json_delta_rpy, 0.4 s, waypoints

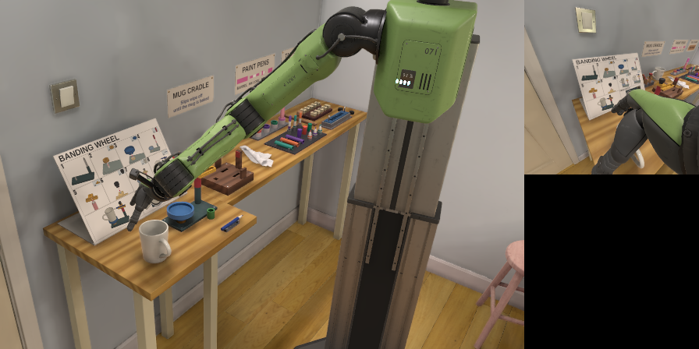R 332 -606 199, 24 -45 -86, -88 -48 1, 96, tips 15 -12 123, 21 101 126, 4 105 125, -13 106 122. Base. Camera 1201 57 892, -83 -30 -47, -37 93 5

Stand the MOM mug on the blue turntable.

{"arm": {"position": {"x": -20.2, "y": -3.1, "z": -15.0}, "rotation": {"roll": -2.0, "pitch": -0.2, "yaw": 17.2}, "thumb": {"thumb_x": 0.0, "thumb_y": -0.4, "thumb_z": 0.1}, "index": {"index_x": 0.5, "index_y": 3.6, "index_z": -1.5}, "middle": {"middle_x": 0.0, "middle_y": -0.2, "middle_z": 0.0}, "ring": {"ring_x": 0.2, "ring_y": 0.3, "ring_z": 0.0}}, "base": {"forward": -0.8, "left": 0.0, "turn_left": 0.0}}
